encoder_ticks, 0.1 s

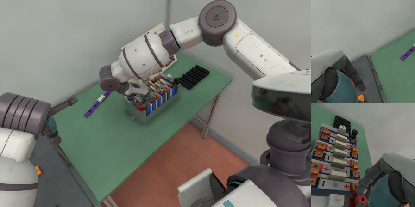R joints 139 -5 -123 80 115 -98 172, 680 109 154, 0 1 -100, -18 -98 0, 15, tips 21 39 153, 34 74 155, 8 75 153. L joints 152 94 -101 130 73 -88 55, 541 479 348, 0 0 -100, -93 -36 0, 11, tips 22 -36 153, 23 -81 155, 9 -54 93. Torso joints 436. Base. Camera 101 331 850, 58 -32 -75, -50 -87 -2
3625,1991,644,2962,3359,930,4006,15,21,39,153,34,74,155,8,75,153,3776,3114,903,3526,2877,1041,2670,11,22,-36,153,23,-81,155,9,-54,93,436,0,0,2048

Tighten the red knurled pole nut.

3648,1966,593,2943,3424,957,4008,1,24,61,146,31,61,150,8,66,150,3774,3112,901,3526,2875,1043,2673,11,22,-36,154,23,-80,155,9,-54,93,437,0,0,2048
